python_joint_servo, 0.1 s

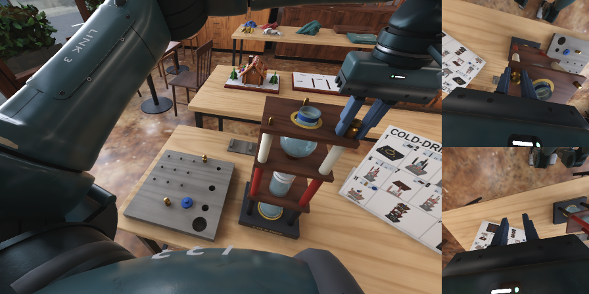R joints 81 83 -58 123 -77 110 -150, 327 -359 1101, -1 1 -100, -21 98 1, 30. L joints 117 2 -96 76 117 -92 84, 433 -59 1155, 0 0 -100, -19 98 0, 21. Torso joints 428. Base. Head 27 45. Camera 102 37 1359, 63 32 -70, 45 -89 0
right.servo_j([1.412, 1.444, -1.015, 2.149, -1.350, 1.913, -2.612])
right.gripper.move(0.030)
left.servo_j([2.041, 0.039, -1.671, 1.328, 2.042, -1.613, 1.469])
left.gripper.move(0.021)
torso.move(0.428)
base.move(0.000, 0.000, 0.000)
head.move(0.469, 0.779)

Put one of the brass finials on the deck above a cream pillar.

left.gripper.move(0.032)
